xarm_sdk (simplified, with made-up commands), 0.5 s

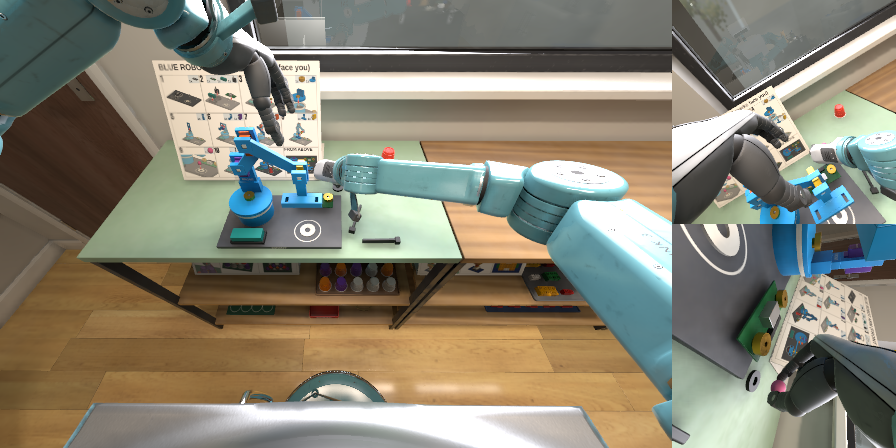R 652 -1 849, 65 -28 -71, 40 92 0, 8, tips 15 30 124, 16 62 125, 6 44 70. L 528 91 1080, 1 -25 -97, -100 -2 0, 75, tips 15 -2 124, 24 -92 126, 6 -91 126. Base. Camera 175 0 1273, 59 0 -80, 1 -100 0
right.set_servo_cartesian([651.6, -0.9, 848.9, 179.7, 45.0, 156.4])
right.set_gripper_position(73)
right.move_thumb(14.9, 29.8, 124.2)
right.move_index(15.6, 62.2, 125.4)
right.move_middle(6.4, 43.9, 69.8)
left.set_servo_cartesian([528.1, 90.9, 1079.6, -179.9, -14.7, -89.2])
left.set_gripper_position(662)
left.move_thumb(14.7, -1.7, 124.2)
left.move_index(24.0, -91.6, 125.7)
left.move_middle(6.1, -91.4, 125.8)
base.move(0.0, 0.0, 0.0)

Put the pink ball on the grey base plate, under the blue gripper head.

right.set_servo_cartesian([579.1, -15.4, 946.3, 174.6, 43.6, 156.7])
right.set_gripper_position(0)
right.move_thumb(15.1, 35.6, 122.9)
right.move_index(16.2, 56.7, 123.9)
right.move_middle(6.5, 44.0, 65.0)
left.set_servo_cartesian([527.9, 90.8, 1079.7, -179.8, -14.7, -89.2])
left.move_thumb(14.8, -2.2, 124.2)
left.move_index(24.0, -91.8, 125.7)
left.move_middle(6.1, -91.2, 125.8)
